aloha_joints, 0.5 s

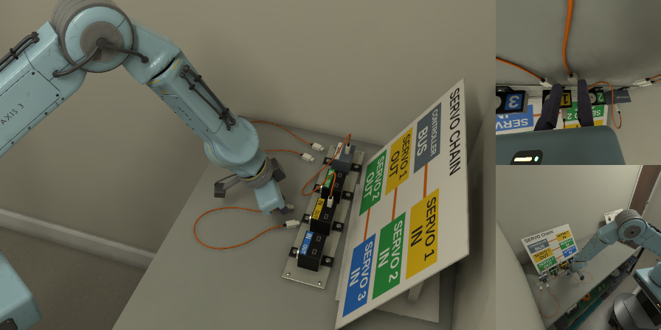R joints 9 55 -10 96 -28 1 45, 665 -200 28, 43 -25 -87, 51 86 0, 25. Torso joints 541. Camera 97 -732 855, 49 54 -69, 74 -68 -1
[0.166, 0.954, -0.173, 1.682, -0.484, 0.017, 0.778, 0.35, 0.541]

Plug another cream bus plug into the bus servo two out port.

[0.170, 0.986, -0.171, 1.651, -0.480, 0.015, 0.777, 0.35, 0.541]
